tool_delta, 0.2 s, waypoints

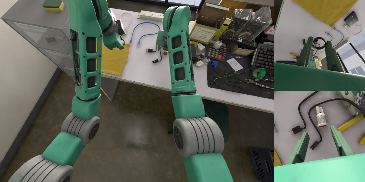R 160 490 444, 9 94 33, 97 0 -25, 58. L -71 372 373, 19 90 40, -21 -36 91, 33. Base. Camera 549, 0 93 36, 100 0 0

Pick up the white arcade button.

R495507519500500500486 L500500500500500475492 B500500500
